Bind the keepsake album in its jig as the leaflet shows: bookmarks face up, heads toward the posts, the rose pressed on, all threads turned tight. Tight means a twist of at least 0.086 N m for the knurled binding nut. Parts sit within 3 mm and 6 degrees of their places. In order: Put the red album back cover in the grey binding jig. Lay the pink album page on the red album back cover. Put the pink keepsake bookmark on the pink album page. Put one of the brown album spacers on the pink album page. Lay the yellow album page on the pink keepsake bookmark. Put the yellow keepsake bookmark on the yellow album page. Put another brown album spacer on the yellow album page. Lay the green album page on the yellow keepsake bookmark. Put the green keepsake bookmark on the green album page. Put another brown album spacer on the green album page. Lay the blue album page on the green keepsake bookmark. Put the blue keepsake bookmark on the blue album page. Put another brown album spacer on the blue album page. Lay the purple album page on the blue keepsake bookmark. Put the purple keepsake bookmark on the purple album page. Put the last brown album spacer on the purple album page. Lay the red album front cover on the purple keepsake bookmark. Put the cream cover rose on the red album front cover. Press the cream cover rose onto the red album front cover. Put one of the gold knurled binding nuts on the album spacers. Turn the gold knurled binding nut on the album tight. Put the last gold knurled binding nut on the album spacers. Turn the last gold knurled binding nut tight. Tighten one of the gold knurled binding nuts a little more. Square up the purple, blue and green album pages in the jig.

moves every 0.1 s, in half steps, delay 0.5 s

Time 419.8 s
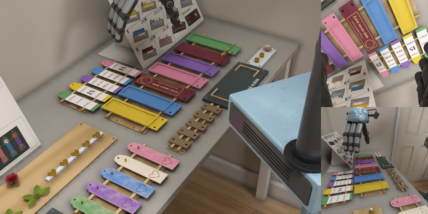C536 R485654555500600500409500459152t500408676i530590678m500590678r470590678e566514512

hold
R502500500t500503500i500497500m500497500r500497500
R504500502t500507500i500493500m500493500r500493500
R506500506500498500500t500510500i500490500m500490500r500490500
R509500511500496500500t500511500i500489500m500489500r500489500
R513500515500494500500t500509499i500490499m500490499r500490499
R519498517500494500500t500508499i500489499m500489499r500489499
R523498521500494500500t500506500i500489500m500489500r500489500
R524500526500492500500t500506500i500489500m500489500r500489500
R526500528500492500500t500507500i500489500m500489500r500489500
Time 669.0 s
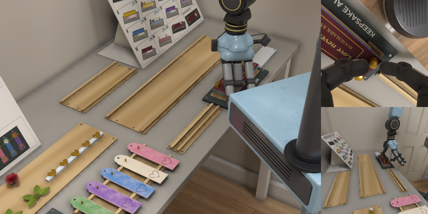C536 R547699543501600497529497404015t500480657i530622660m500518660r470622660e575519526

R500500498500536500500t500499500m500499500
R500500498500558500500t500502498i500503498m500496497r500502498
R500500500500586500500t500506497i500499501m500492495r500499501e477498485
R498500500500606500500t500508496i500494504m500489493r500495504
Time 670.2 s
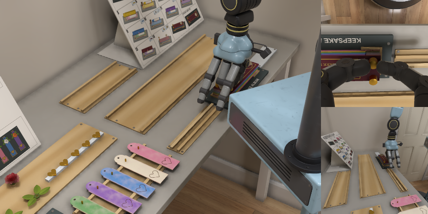C536 R547699543497600498426497433008t500482658i530613667m500513660r470612667e568518521

R502500502500614500500
R500500502500612500500i500496502r500496502
R502500502500596500500i500496502r500496502
R502500502500572500500
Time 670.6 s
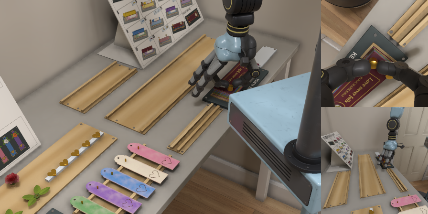C536 R546699543496600501401496513008t500482658i530603673m500513660r470606671e562518517

R500500500500538498500r500496502
R500500500500512498500
hold
hold
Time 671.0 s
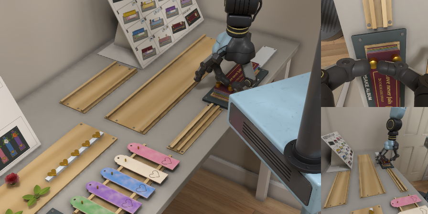C536 R546699543497600503440496580008t500482658i530597676m500513660r470601674e554518512

R502500500500492500500t500504498m500493497
R502498500500484500500t500501500m500499500r500501500
R502496500500464500500t500499500m500501500
R502496500500442500500
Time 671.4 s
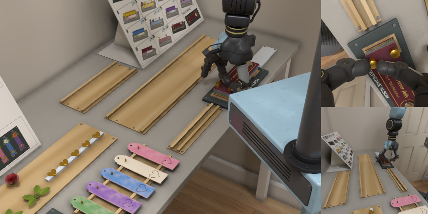C536 R546699543499600503455497589008t500482658i530595677m500513660r470598675e551519509

R502496498500414502500t500498500m500502500
R500498498500394502500t500497500i500507496m500504500r500506496
R500500500500384500500t500498500i500517491m500504500r500512492
R500500500498382500500t500499500i500523486r500514491
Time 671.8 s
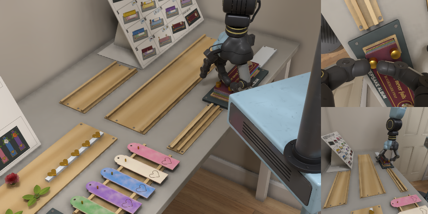C536 R546699543499600503448497585008t500482658i530595677m500513661r470598675e552518510

R500500498498382500500i500519488r500516489
R502500498500384500500i500513490r500514490e527502520
R500500498500384500500i500508493r500512491
R500500500500384500500i500504496e525502518
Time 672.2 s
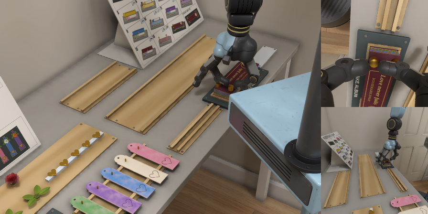C536 R547698543497600502403496524014t500479658i530601673m500517660r470603673e561517515

R502500502498382500500t500501500i500503497
R502500500498382500500i500503497r500501499e525504518
R502502500500384502500
R502502500500388502500i500507494
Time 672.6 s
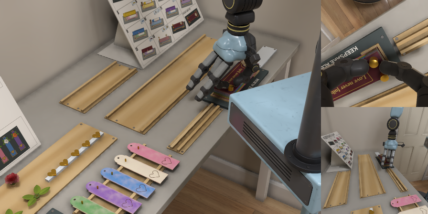C536 R547698543497600499413497451016t500479658i530620661m500518660r470619662e566517519

R502502500500406500500r500502498
R500504500500430500500t500502500i500507494m500498500r500502498
R500504498500464500500t500505500m500494500
R502500500500494500500e494500500
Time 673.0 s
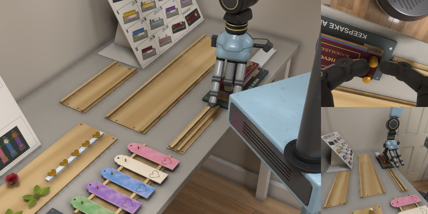C536 R547698543500600497482497402015t500480658i530618663m500518660r470624658e571518522

R500498500500510500500t500500499m500494500
R500500498500520500500t500499499m500498499
R500500498500536500500t500503498i500499501m500495497r500501499
R500500500500558500500t500507497i500495504m500492495r500498502
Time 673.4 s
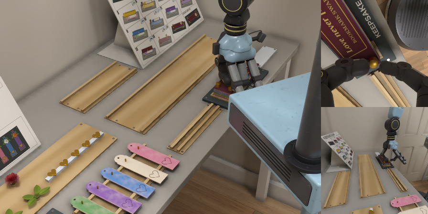C536 R547699543501600497544497410012t500481658i530624657m500516661r470623659e576519527

R498500500500584500500t500509495i500491507m500488493r500494505
R500500500500606500500i500492507r500491507
R500500500500616500500t500509495i500492506m500487492r500491507
R500500500500616500500i500492506r500494505
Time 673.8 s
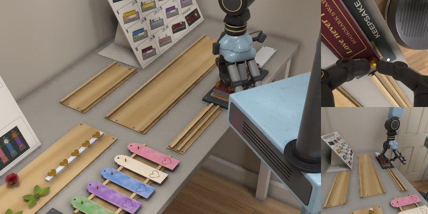C536 R547699543501600497535497406008t500481658i530625657m500513661r470622659e575519526

R500500500500616500500i500492506r500497502
R500500500500616498500i500492505r500498501e467498478
R500500502500616498500i500493504r500497502
R500500502500616500500i500497502r500497502
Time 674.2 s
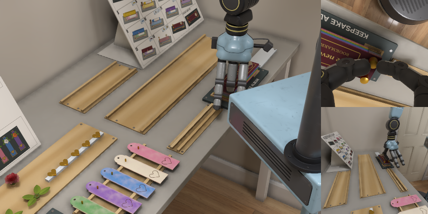C536 R547699543498600497460497408008t500482658i530616664m500513661r470612668e571518523

R500500502500616500500i500496502r500496502
R500500502500616500500i500496502r500498501e461500476
R500500502502616500500i500497501r500498501
R502500502502612500500i500497501r500497502
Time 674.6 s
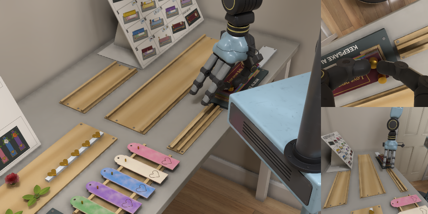C536 R547699543497600499408497460008t500482658i530607671m500513661r470608670e567518520

R502500500500594500500i500496502
R500500500500570500500
R500500500500538500500i500495502m500486492
Ri500497501r500501499
